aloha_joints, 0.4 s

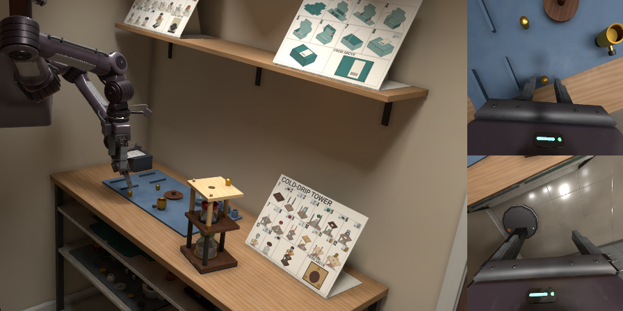R joints 31 129 -29 140 -68 26 124, 269 -396 415, 0 0 -100, 0 -100 0, 110. L joints 70 39 -118 89 -31 -26 122, 494 177 70, 34 -6 -94, -17 -98 0, 38. Torso joints 913. Base. Camera -167 -1895 997, 46 82 -33, 88 -46 10
[1.226, 0.679, -2.060, 1.552, -0.545, -0.457, 2.133, 0.35, 0.539, 2.256, -0.514, 2.436, -1.186, 0.460, 2.173, 1.00, 0.913, 0.000, 0.000, 0.000]

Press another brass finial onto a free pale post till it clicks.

[1.158, 0.632, -2.065, 1.452, -0.480, -0.439, 2.094, 0.35, 0.539, 2.256, -0.514, 2.436, -1.186, 0.460, 2.172, 1.00, 0.913, 0.000, 0.000, 0.000]
